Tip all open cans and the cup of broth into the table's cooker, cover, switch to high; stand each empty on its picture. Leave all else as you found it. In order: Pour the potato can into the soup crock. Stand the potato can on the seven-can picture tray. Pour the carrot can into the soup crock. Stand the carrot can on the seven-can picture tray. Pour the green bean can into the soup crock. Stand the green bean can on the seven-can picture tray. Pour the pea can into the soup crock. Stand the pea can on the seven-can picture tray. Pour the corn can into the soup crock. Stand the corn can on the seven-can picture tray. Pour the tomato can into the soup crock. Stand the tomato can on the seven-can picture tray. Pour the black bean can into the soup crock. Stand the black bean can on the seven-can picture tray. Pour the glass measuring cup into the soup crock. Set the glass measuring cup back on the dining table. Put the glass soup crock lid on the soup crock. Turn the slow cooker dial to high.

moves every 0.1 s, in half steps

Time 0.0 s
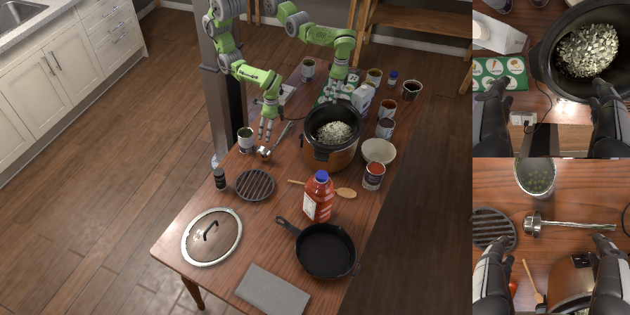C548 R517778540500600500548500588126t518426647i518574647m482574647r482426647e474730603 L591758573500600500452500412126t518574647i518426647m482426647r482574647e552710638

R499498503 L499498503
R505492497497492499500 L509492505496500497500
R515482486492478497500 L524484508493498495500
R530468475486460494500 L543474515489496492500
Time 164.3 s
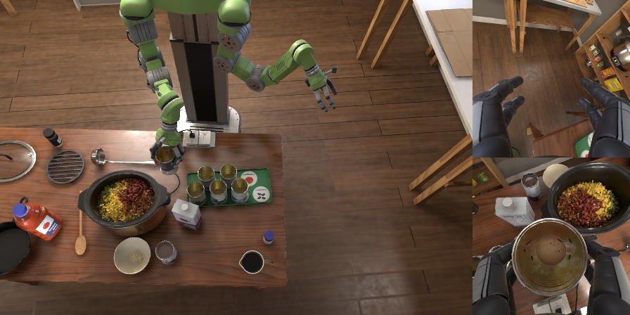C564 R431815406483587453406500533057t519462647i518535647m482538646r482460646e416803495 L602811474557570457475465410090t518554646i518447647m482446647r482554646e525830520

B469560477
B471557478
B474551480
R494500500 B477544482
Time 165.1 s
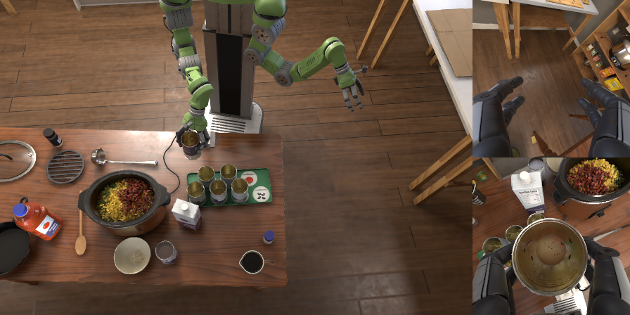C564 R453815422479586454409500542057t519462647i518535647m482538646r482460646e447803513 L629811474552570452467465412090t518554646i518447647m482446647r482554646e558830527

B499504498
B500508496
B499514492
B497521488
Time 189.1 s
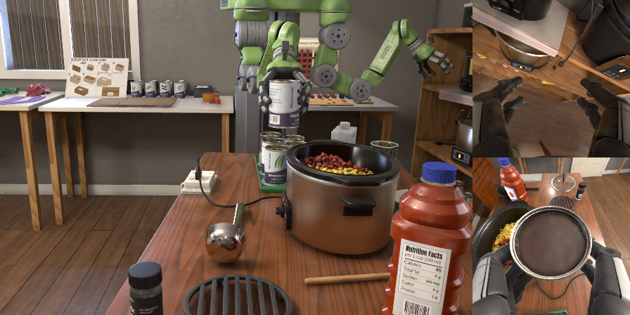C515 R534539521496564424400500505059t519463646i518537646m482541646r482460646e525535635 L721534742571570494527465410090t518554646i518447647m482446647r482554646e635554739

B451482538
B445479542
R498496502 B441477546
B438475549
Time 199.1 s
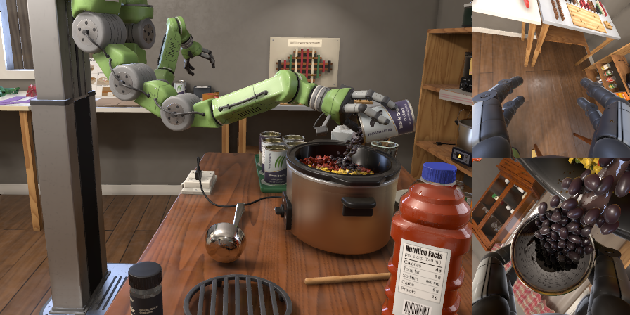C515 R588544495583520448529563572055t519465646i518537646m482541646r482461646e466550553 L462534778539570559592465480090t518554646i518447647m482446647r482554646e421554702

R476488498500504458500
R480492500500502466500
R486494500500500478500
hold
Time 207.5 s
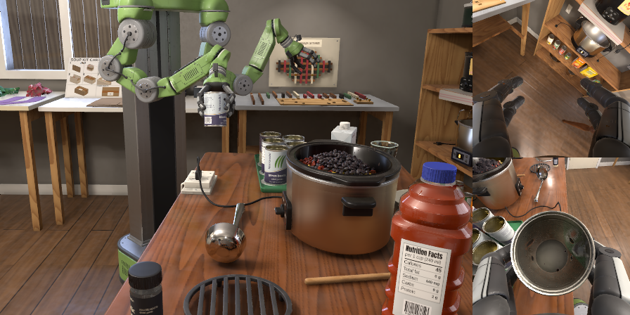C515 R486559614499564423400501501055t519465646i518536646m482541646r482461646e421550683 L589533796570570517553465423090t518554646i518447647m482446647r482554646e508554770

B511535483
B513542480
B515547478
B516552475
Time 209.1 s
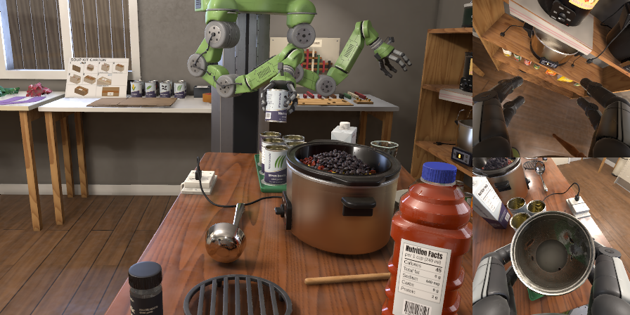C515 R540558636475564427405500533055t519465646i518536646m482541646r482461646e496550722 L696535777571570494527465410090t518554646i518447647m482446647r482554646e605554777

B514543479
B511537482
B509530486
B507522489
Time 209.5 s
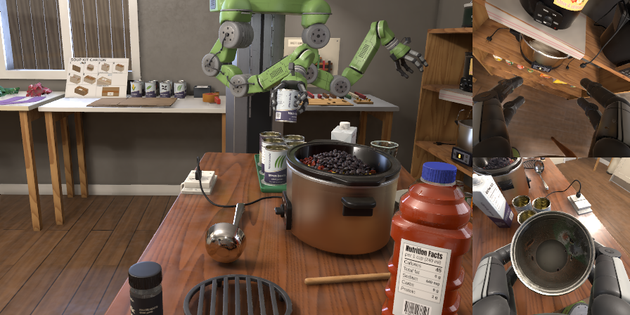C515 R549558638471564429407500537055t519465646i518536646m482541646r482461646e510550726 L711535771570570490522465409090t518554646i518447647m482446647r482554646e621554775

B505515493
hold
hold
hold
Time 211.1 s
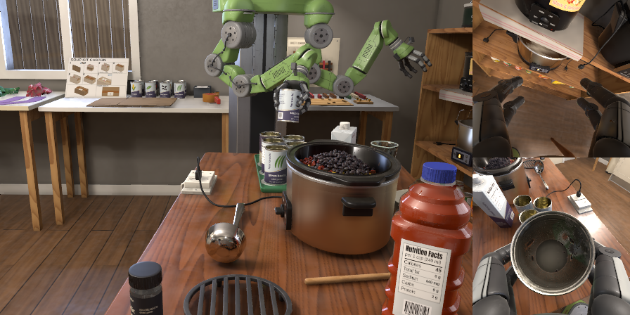C515 R550559638471564429407500538055t519465646i518536646m482541646r482461646e513550727 L713534770570570490521465409090t518554646i518447647m482446647r482554646e626554775

hold
hold
hold
hold
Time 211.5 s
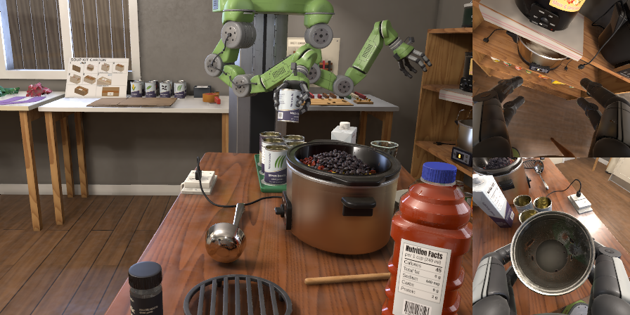C515 R550559638471564429407500538055t519465646i518536646m482541646r482461646e513550727 L713534770570570490521465409090t518554646i518447647m482446647r482554646e626554775

hold
hold
hold
hold
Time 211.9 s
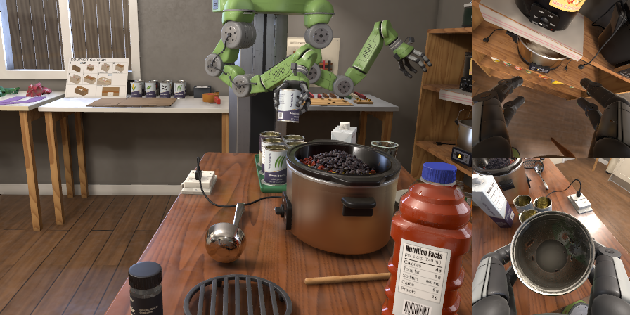C515 R550559638471564429407500538055t519465646i518536646m482541646r482461646e513550727 L713534770570570490521465409090t518554646i518447647m482446647r482554646e626554775

hold
hold
hold
hold
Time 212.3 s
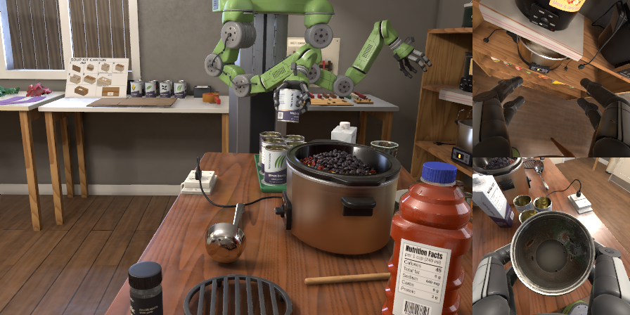C515 R550559638471564429407500538055t519465646i518536646m482541646r482461646e513550727 L713534770570570490521465409090t518554646i518447647m482446647r482554646e626554775

hold
hold
hold
hold
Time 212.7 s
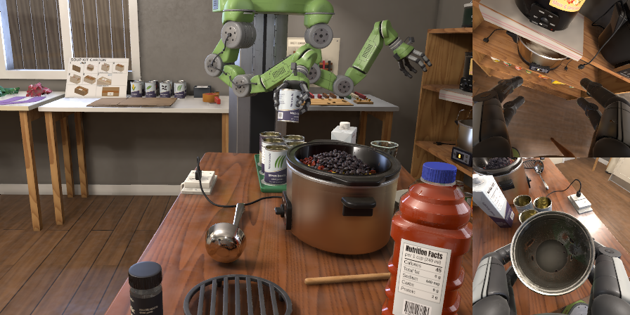C515 R550559638471564429407500538055t519465646i518536646m482541646r482461646e513550727 L713534770570570490521465409090t518554646i518447647m482446647r482554646e626554775

hold
hold
hold
hold
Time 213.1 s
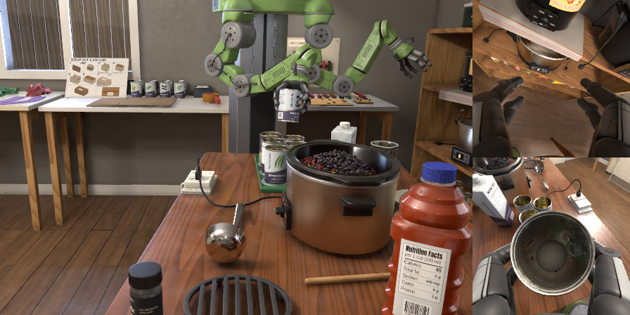C515 R550559638471564429407500538055t519465646i518536646m482541646r482461646e513550727 L713534770570570490521465409090t518554646i518447647m482446647r482554646e626554775

hold
hold
hold
hold
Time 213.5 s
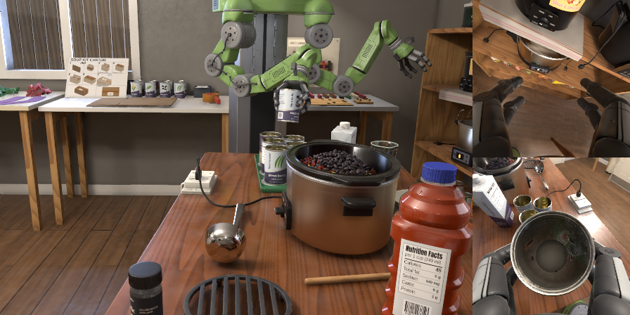C515 R550559638471564429407500538055t519465646i518536646m482541646r482461646e513550727 L713534770570570490521465409090t518554646i518447647m482446647r482554646e626554775

hold
hold
hold
hold
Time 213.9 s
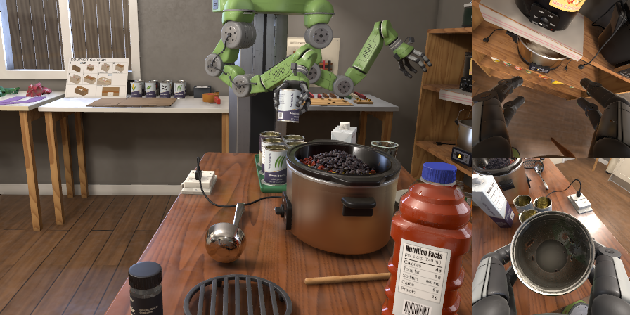C515 R550559638471564429407500538055t519465646i518536646m482541646r482461646e513550727 L713534770570570490521465409090t518554646i518447647m482446647r482554646e626554775

hold
hold
hold
hold
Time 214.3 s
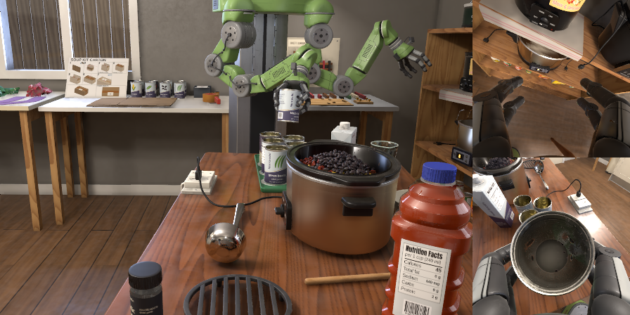C515 R550559638471564429407500538055t519465646i518536646m482541646r482461646e513550727 L713534770570570490521465409090t518554646i518447647m482446647r482554646e626554775

hold
hold
hold
hold
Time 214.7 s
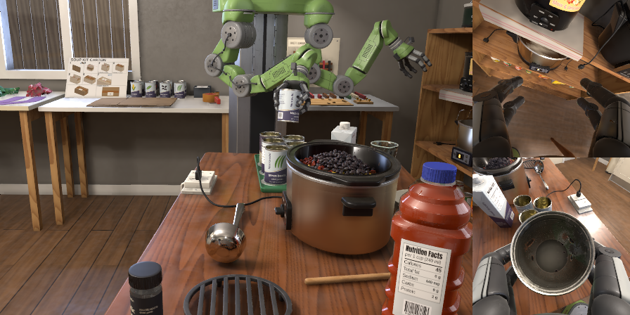C515 R550559638471564429407500538055t519465646i518536646m482541646r482461646e513550727 L713534770570570490521465409090t518554646i518447647m482446647r482554646e626554775

hold
hold
hold
hold
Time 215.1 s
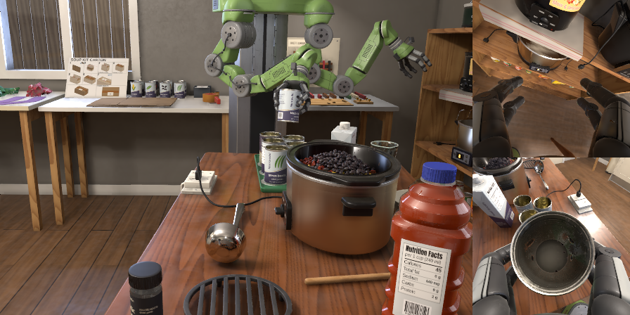C515 R550559638471564429407500538055t519465646i518536646m482541646r482461646e513550727 L713534770570570490521465409090t518554646i518447647m482446647r482554646e626554775

hold
hold
hold
hold
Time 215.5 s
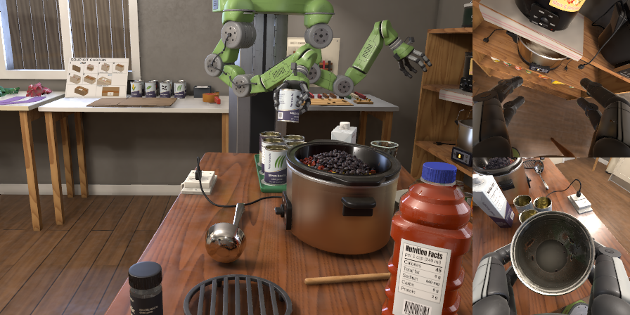C515 R550559638471564429407500538055t519465646i518536646m482541646r482461646e513550727 L713534770570570490521465409090t518554646i518447647m482446647r482554646e626554775

hold
hold
hold
hold
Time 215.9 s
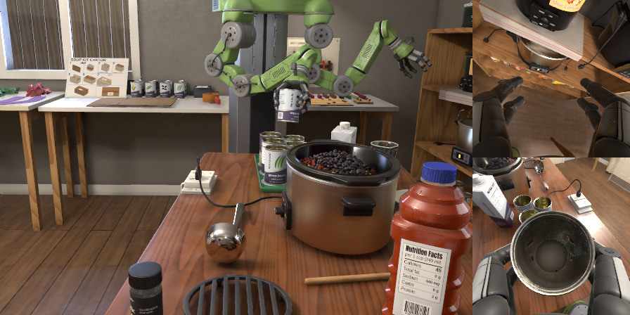C515 R550559638471564429407500538055t519465646i518536646m482541646r482461646e513550727 L713534770570570490521465409090t518554646i518447647m482446647r482554646e626554775

hold
hold
hold
hold
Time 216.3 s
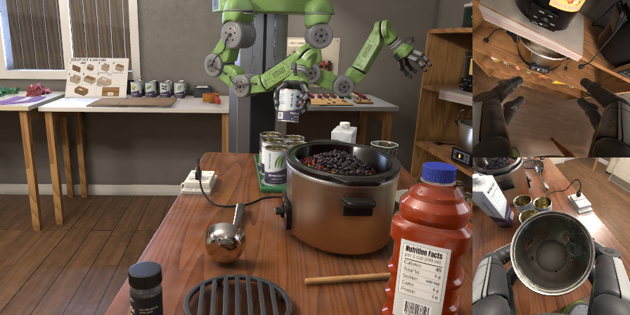C515 R550559638471564429407500538055t519465646i518536646m482541646r482461646e513550727 L713534770570570490521465409090t518554646i518447647m482446647r482554646e626554775

hold
hold
hold
hold
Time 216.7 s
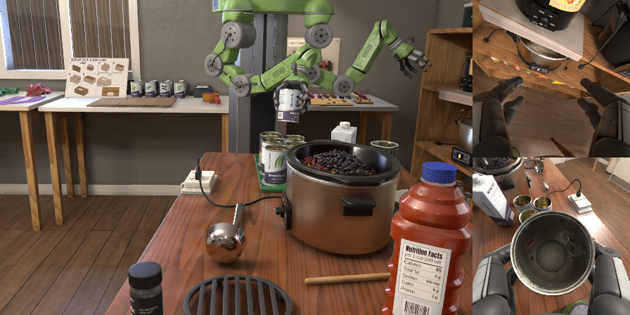C515 R550559638471564429407500538055t519465646i518536646m482541646r482461646e513550727 L713534770570570490521465409090t518554646i518447647m482446647r482554646e626554775

hold
hold
hold
hold
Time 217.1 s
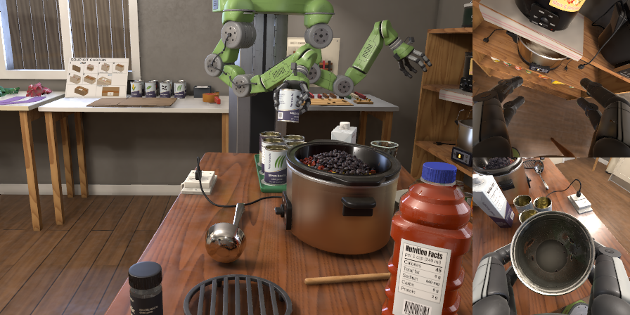C515 R550559638471564429407500538055t519465646i518536646m482541646r482461646e513550727 L713534770570570490521465409090t518554646i518447647m482446647r482554646e626554775

hold
hold
R488508522
R480520544
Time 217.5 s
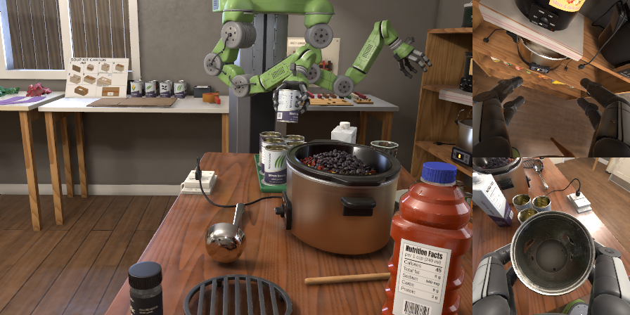C515 R549560641471564429407500538055t519465646i518536646m482541646r482461646e512550728 L713534770570570490521465409090t518554646i518447647m482446647r482554646e626554775

R469538568
R467554578
R477580568
R494596542
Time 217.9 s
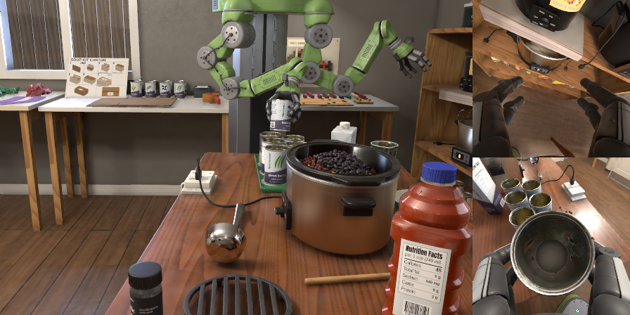C515 R544573654471564428407500538055t519465646i518536646m482541646r482461646e500554736 L713534770570570490521465409090t518554646i518447647m482446647r482554646e626554775

R518596494
R536580452502500500500
R539558434
R532540440
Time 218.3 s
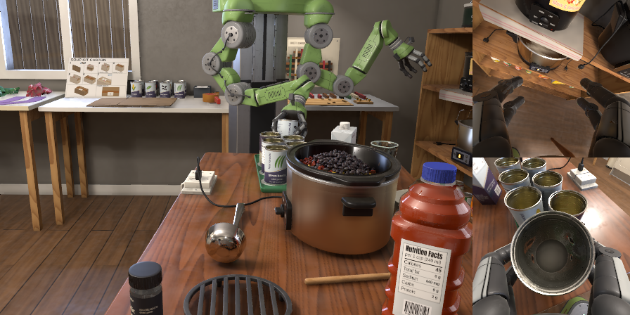C515 R551588645470564429408499538055t519465646i518536646m482541646r482461646e505560733 L713534770570570490521465409090t518554646i518447647m482446647r482554646e626554775

R520530460
R510526480
R500524492
R498520498
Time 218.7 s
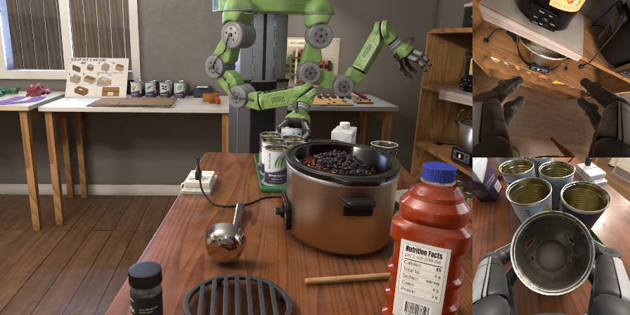C515 R553593641471564429408500538055t519465646i518536646m482541646r482461646e509562730 L713534770570570490521465409090t518554646i518447647m482446647r482554646e626554775

R498518500
R500514502
R498512502
hold
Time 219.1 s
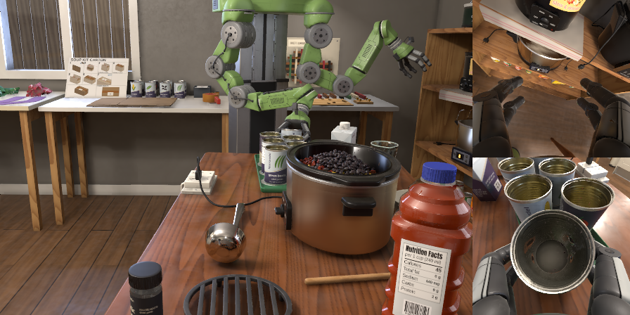C515 R553594641471564429407500538055t519465646i518537646m482541646r482461646e509562730 L713534770570570490521465409090t518554646i518447647m482446647r482554646e626554775

hold
hold
hold
R498502502
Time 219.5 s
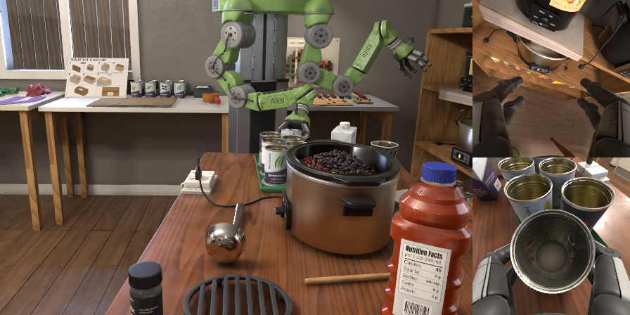C515 R553595641471564429407500537055t519465646i518537646m482541646r482461646e509562730 L713534770570570490521465409090t518554646i518447647m482446647r482554646e626554775

R500496502
R498490502
R496486500
R488488500
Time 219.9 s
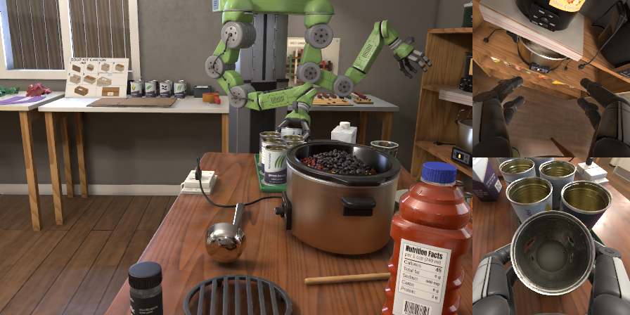C515 R553593641471564429407500538055t519465646i518537646m482541646r482461646e509562730 L713534770570570490521465409090t518554646i518447647m482446647r482554646e626554775

R484494502
R488498502
R494498500
Re506522496
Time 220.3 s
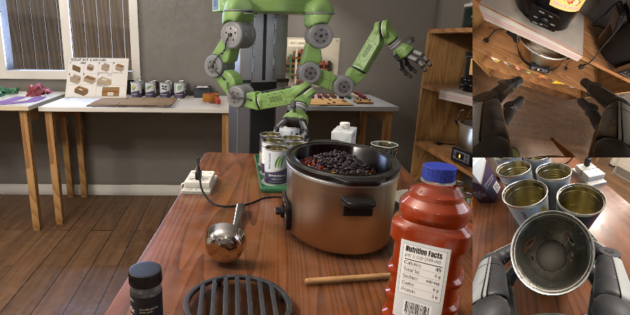C515 R551592641471564429407500538055t519465646i518537646m482541646r482461646e508562731 L713534770570570490521465409090t518554646i518447647m482446647r482554646e626554775

Re506522496
hold
hold
hold
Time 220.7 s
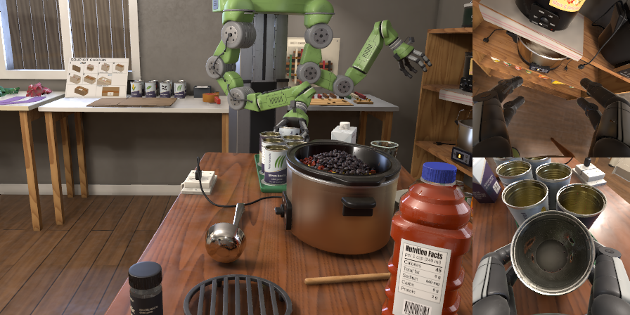C515 R551592641471564429407500538055t519465646i518537646m482541646r482461646e508564731 L713534770570570490521465409090t518554646i518447647m482446647r482554646e626554775

R498502502
R496508502
R496512502
R496514500
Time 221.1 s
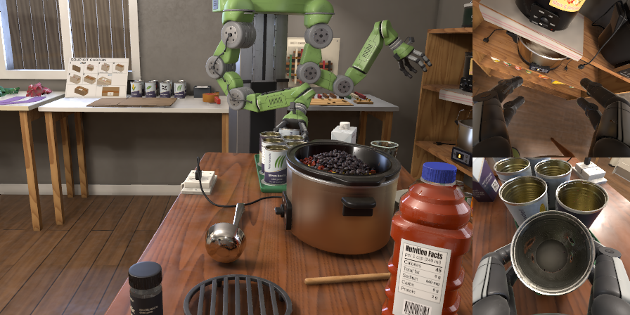C515 R551594641471564429407500538055t519465646i518537646m482541646r482461646e508564731 L713534770570570490521465409090t518554646i518447647m482446647r482554646e626554775

R496512500
R496512502
R496512502502502500500
hold
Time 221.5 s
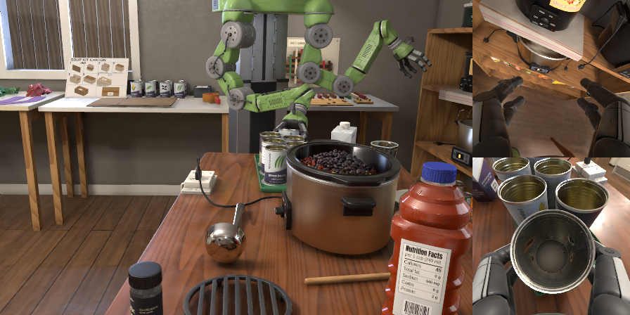C515 R551595641471564429408500538055t519465646i518537646m482541646r482461646e508565731 L713534770570570490521465409090t518554646i518447647m482446647r482554646e626554775

hold
hold
hold
Rt500508499i500486498m500485499r500514499
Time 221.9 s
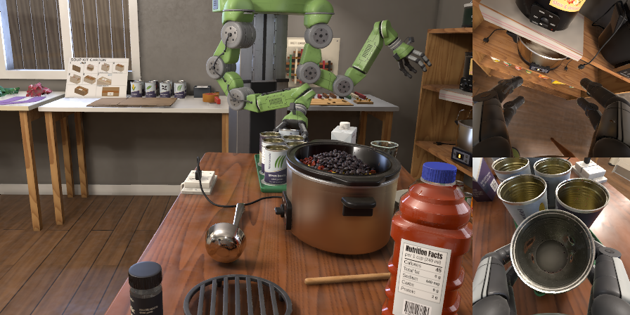C515 R551595641471565429408500538056t519465646i518537646m482541646r482461646e508565731 L713534770570570490521465409090t518554646i518447647m482446647r482554646e626554775

Rt499500500i500499500m500500501r500501500
Rt500499500i500501500m500501500r500499500
Rt500499500i500501500m500501500r500499500
Rt500498500i500501500m500502500r500499500
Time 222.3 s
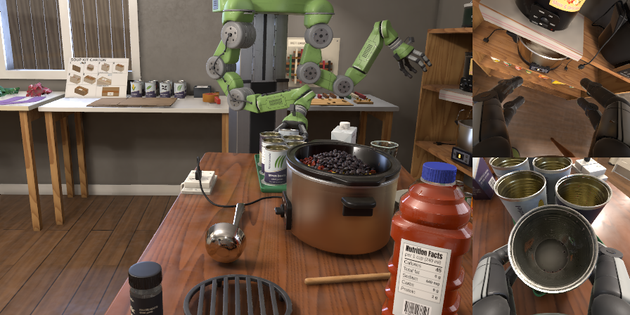C515 R551596641471565430408500538061t519463646i518540647m482543647r482459646e508565731 L713534770570570490521465409090t518554646i518447647m482446647r482554646e626554775

Rt500498500i500501500m500502500r500498500
Rt500490500i500508500m500508500r500492500
Rt500485500i500515500m500513500r500487500
Ri500512500m500510500r500490500
